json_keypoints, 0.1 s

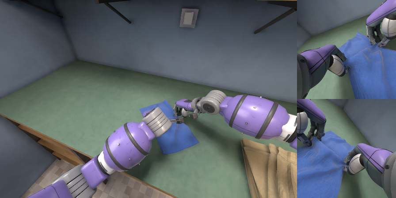R 584 -115 15, 1 7 -100, 83 56 5, 2, tips 17 42 122, 21 58 124, 4 60 125, -13 55 122. L 514 8 15, 6 -9 -99, -93 -36 -3, 3, tips 15 -40 122, 21 -57 124, 4 -59 124, -13 -56 121. Base. Head 5 42. Camera 177 7 496, 74 7 -67, 9 -100 0
{"right": {"points": [582.5, -123.4, 134.8, 574.5, -121.6, 14.5, 593.1, -109.0, 15.6], "thumb": [16.6, 41.7, 122.1], "index": [21.3, 58.4, 124.4], "middle": [3.8, 59.9, 124.5], "ring": [-12.7, 55.3, 122.0]}, "left": {"points": [506.4, 18.4, 134.7, 503.3, 3.8, 15.1, 524.5, 12.0, 15.7], "thumb": [15.4, -40.4, 122.1], "index": [20.6, -57.3, 124.3], "middle": [4.4, -59.0, 123.8], "ring": [-12.6, -55.6, 121.5]}, "base": [0.0, 0.0, 0.000], "head": [0.088, 0.734]}

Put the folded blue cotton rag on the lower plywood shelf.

{"right": {"points": [582.6, -123.3, 135.8, 575.5, -121.0, 15.6, 592.0, -109.7, 16.5], "thumb": [16.5, 52.3, 118.0], "index": [20.8, 50.2, 121.4], "middle": [4.0, 55.0, 122.6], "ring": [-12.7, 55.9, 122.0]}, "left": {"points": [506.5, 18.5, 136.1, 504.6, 4.3, 16.6, 523.2, 11.5, 17.1], "thumb": [16.4, -51.2, 118.0], "index": [20.2, -49.0, 121.3], "middle": [4.4, -57.8, 123.3], "ring": [-12.6, -55.5, 121.5]}, "base": [0.1, 0.0, 0.000]}
